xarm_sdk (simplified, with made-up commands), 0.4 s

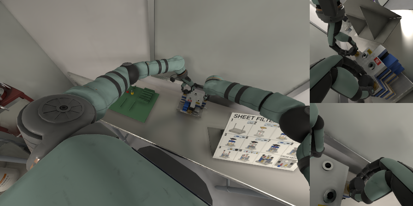R 593 -11 159, 0 -1 -100, 97 -24 0, 26, tips 13 21 104, 18 59 105, 3 59 105. L 571 121 159, 0 0 -100, -22 98 0, 26, tips 15 -20 104, 19 -58 105, 4 -58 105. Base. Head 33 54. Camera 58 42 673, 50 32 -81, 54 -84 0
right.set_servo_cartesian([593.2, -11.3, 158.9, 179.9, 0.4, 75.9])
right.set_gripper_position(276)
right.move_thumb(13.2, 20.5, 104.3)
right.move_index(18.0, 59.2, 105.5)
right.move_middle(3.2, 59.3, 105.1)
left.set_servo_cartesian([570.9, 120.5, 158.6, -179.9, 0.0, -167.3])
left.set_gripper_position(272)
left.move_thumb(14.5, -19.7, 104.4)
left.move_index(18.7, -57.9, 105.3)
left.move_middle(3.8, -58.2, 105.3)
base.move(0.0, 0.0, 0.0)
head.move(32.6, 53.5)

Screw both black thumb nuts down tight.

right.set_servo_cartesian([592.8, -11.9, 159.6, 180.0, 0.3, 92.9])
right.set_gripper_position(332)
right.move_thumb(13.1, 17.5, 104.6)
right.move_index(18.3, 62.2, 105.8)
right.move_middle(3.0, 62.8, 105.4)
left.set_servo_cartesian([572.5, 120.0, 159.0, -180.2, 0.1, -149.3])
left.set_gripper_position(327)
left.move_thumb(13.7, -16.6, 104.7)
left.move_index(18.9, -61.3, 105.5)
left.move_middle(3.9, -61.6, 105.4)
head.move(32.5, 53.5)
